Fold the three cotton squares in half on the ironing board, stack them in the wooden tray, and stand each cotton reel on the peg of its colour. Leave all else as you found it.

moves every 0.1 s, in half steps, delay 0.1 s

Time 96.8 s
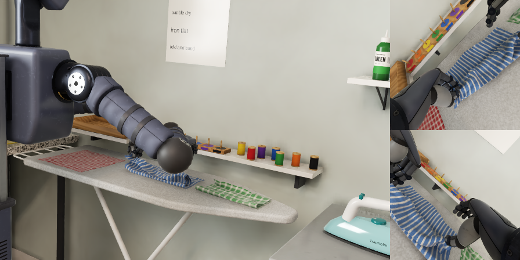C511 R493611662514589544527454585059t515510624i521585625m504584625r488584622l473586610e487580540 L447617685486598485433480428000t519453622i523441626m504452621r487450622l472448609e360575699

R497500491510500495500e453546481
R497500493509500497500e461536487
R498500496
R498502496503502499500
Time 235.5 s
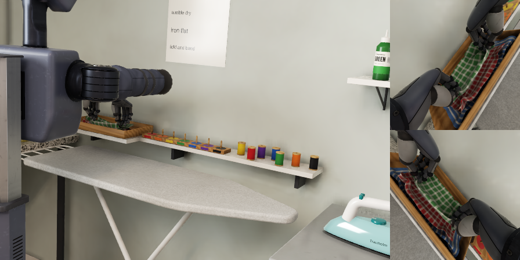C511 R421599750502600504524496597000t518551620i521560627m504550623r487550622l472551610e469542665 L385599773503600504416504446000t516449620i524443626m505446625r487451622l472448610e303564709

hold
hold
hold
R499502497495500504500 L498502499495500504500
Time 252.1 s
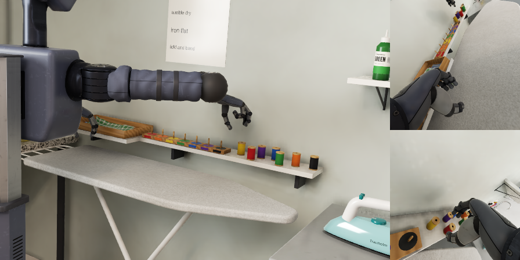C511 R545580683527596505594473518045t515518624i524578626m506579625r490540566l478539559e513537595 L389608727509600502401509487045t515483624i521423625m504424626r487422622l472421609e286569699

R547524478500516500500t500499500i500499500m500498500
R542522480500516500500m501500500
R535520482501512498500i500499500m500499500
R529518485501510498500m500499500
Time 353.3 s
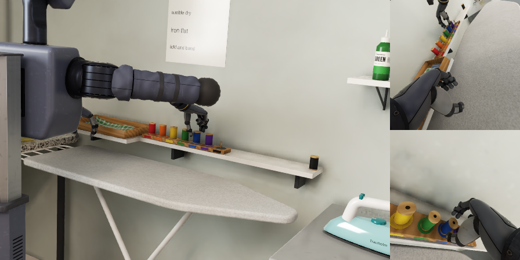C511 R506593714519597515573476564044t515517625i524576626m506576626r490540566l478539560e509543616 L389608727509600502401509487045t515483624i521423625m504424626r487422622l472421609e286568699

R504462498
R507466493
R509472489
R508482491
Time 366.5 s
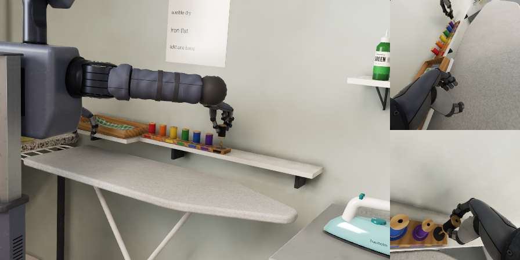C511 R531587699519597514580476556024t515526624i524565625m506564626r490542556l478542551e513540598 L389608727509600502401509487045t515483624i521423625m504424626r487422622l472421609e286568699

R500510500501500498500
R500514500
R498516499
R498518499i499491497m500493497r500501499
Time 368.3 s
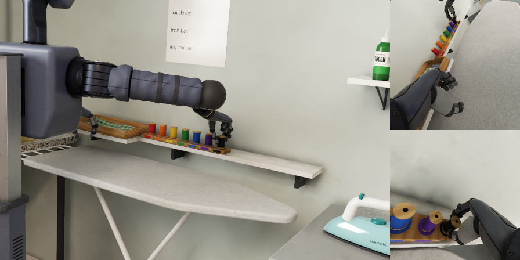C511 R531597699520597514579476556026t514524625i524565625m506564626r490543556l478542551e513543598 L389608727509600502401509487045t515483624i521423626m504424626r487422622l472421609e286568699

Rt500497500i500504500m500504500
Rt500493500i500508500m500510500r500499502l500499501
Rt501495500i500508500m500509500r500498506l501497503
Rr500499504l500499504
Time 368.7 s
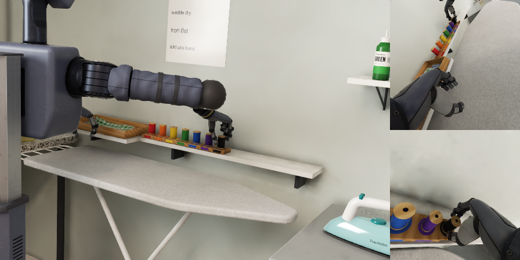C511 R531597699520597514579476556041t514518624i524574625m506574626r490541558l478540552e513543598 L389608727509600502401509487045t515483624i521423625m504424626r487422622l472421609e286568699

Rr500499503l500499503
Rr500499505l500501504
hold
Rr500501503
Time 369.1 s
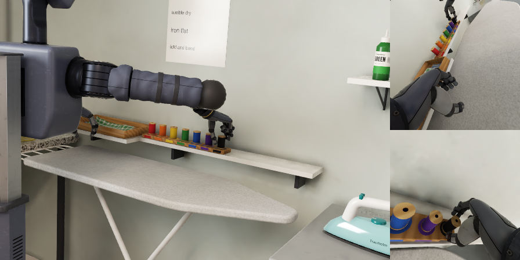C511 R531597699520597514579476556043t515517624i524576625m506576626r490540563l478540557e513543598 L389608727509600502401509487045t515483624i521423625m504424626r487422622l472421609e286568699

Rr500500502l500500501
Rr500500501
Rl500499501
R500492500l501499502 L500498500
R500478500l501499501 L500496500
R500466500 L500492500
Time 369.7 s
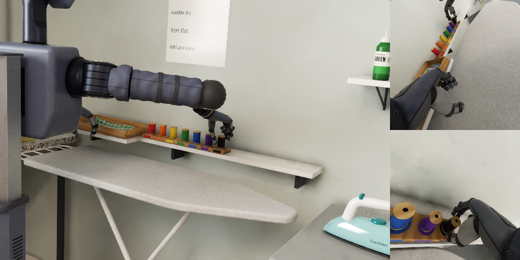C511 R531597699520597514579476556043t515517624i524576625m506576626r490540566l478540559e513543598 L389608727508600502401509487045t515483624i521423625m504424626r487422622l472421609e286568699

R500462500 L498488499
R499460497t500498500i499502500m500502500 L498484499t500502500i500498500m500498500r500499500l500498500
R497460493e502482494 L498482499
R492462487t500496500i500504500m500504500 L498478496t500504500i500496500m500496500r500497500l500496500
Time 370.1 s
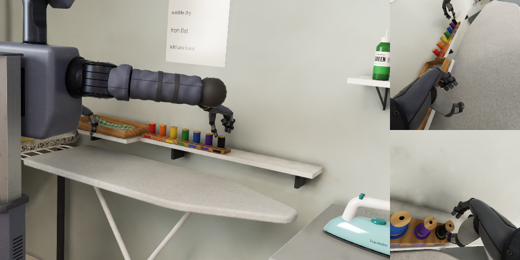C511 R531589699520597514579476556044t515517624i524576625m506577626r490540566l479539559e513541597 L388606727508600502401509487046t515483624i521423625m504423626r487422622l472420609e286567699

R487462480 L497472491r500497500
R482468472t500495500i500505500m500505499 L495470490t501505500i500496500m500496500r500495500l501497500
R480474468 L492470490l500497500
R479482467t500495500i500505500m500505500 L492470490t500505500i500495500m500495500r500495500l500495500
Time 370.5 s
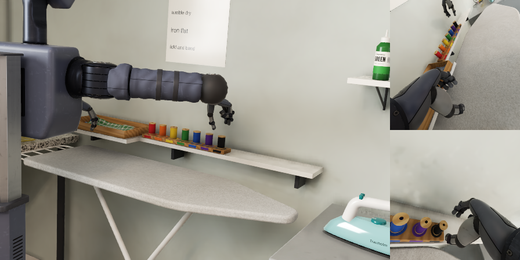C511 R528581694520597514579475556053t515513624i524581625m506581625r490540566l479539559e513538593 L388600725509600502401509487054t515488624i521419626m504419626r487419622l472416609e285565700

R477488466 L492470490
R474490466499498502500t500495500i500505500m500505500 L492472490t500505500i500495500m500495500r500495500l501499500
R474490464i500504500 L493472493
R473492461499498502500t500495500i500505500m500505500 L493472493t500505500i500495500m500495500r500495500l500495499
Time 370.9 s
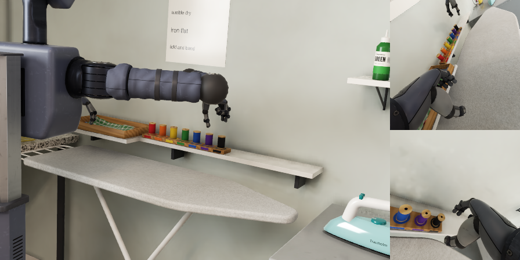C511 R522578686519597514579476556065t515507624i524587625m506587625r490540566l479539559e513537585 L386593723509600502401509488066t515494625i521413626m504413626r487412622l473412609e283561700

R471492460498498503500t500496500 L491474492
R470494459498498503500t500495500i500505500m500505500 L490476493t500505500i500495500m500495500r500495500l499494498
R470496459498496503500 L490476493
R471496460498496503500t500495500i500504500m500504500 L491478492t500505500i500496500m500495500r500496500l500497499
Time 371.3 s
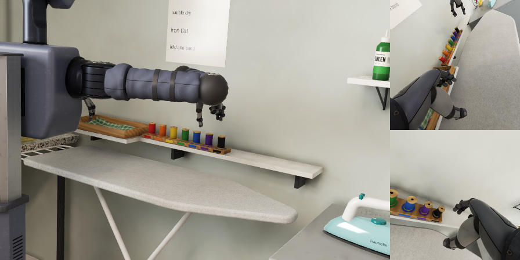C511 R515576677518598513578478558076t515501625i524593625m506593625r490540566l479539559e512537577 L384587722509600502401509487077t515499625i521407626m504407626r487407622l472405607e281559699

R470496462498496503500i500503500m500503500 L493480493t500503500l500498499
R472498463498496503500t500496500i500504500m500504500 L493482496t500504500i500497500m500496500r500496500l500497499
R475498465496498502500 L492484497t500502500i500498500
R477498469496498502500t500498500i500502500m500503500 L493486496t500502500i500497500m500498500r500497500l500497498
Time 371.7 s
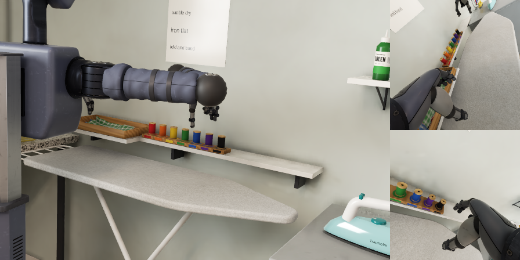C511 R510575670515598513577480560085t515497624i524597625m507597625r490540566l479539559e511537572 L382583720509600502401509487085t515503625i521403626m504403626r487403622l472404606e280558699

R479500474498496503500i500501500 L493488496
R484500480 L497492498t500501500
L498496499l500501501
hold
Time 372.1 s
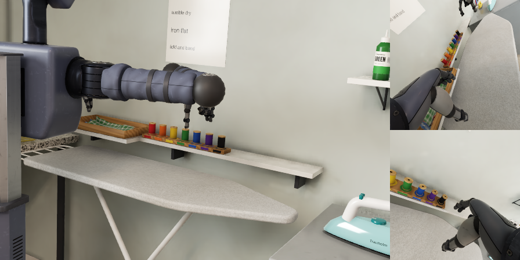C511 R505575664514598511576482562089t515495624i524599625m507599625r490540566l479539559e509536567 L381581720509600502401509488090t515505624i521400626m504401626r487400622l472401605e279556699

Ll500501501
Ll500499500
hold
hold
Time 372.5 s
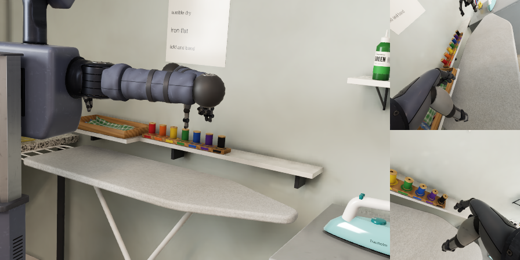C511 R505575664513598511576482562089t515495624i524599625m507599625r490540566l479539559e509536567 L381581720509600502401509488090t515506624i521400626m504401626r487400622l472402606e279556699

hold
hold
hold
hold
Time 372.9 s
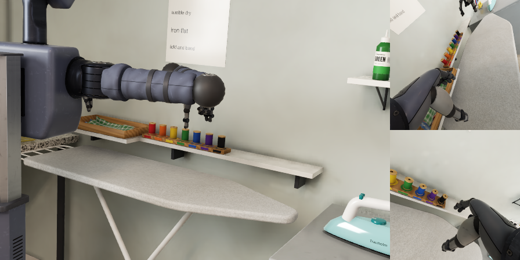C511 R505575663513598511576482562089t515495624i524599625m507599625r490540566l479539559e509536567 L381581720508600502401509488090t515506624i521400626m504401626r487400622l472402606e279556699

hold
hold
hold
hold
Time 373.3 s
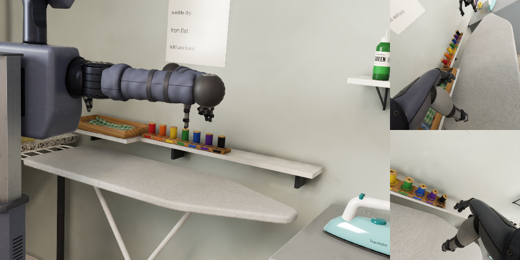C511 R505575663513598511576482562089t515495624i524599625m507599625r490540566l479539559e509536567 L381581720508600502401509488090t515506624i521400626m504401626r487400622l472402606e279556699

done
